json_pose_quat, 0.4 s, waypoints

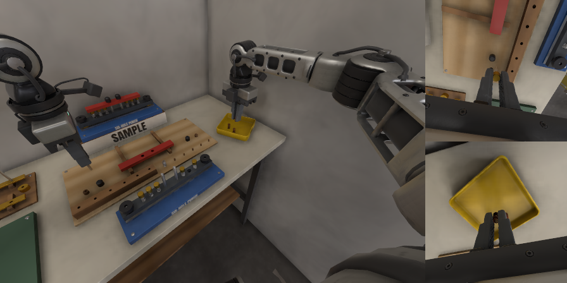R 563 -296 50, 0 0 -100, -94 -33 0, 9. L 460 149 109, 0 0 -100, -94 -33 0, 11. Base. Camera 118 -30 386, 70 -27 -67, -36 -93 0
{"right": {"position": [0.563, -0.296, 0.050], "rotation": [0.000, -0.816, 0.578, 0.001], "gripper": 0.009}, "left": {"position": [0.460, 0.149, 0.109], "rotation": [0.001, -0.816, 0.579, 0.000], "gripper": 0.011}, "base": [0.000, 0.000, 0.000]}

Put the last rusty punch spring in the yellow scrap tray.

{"right": {"position": [0.565, -0.301, 0.037], "gripper": 0.000}, "left": {"rotation": [0.001, -0.815, 0.579, -0.001], "gripper": 0.000}}
